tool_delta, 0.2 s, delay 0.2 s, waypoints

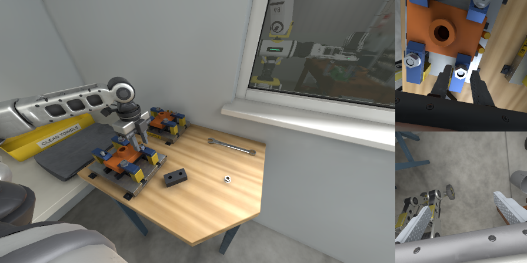R 477 250 -60, 0 100 0, 87 0 -50, 110. L -214 344 365, 0 100 0, 40 0 92, 34. Base. Camera 455, 0 61 79, 100 0 0

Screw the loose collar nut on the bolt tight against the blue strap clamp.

R500500500 L500500500500500497466 B500500500
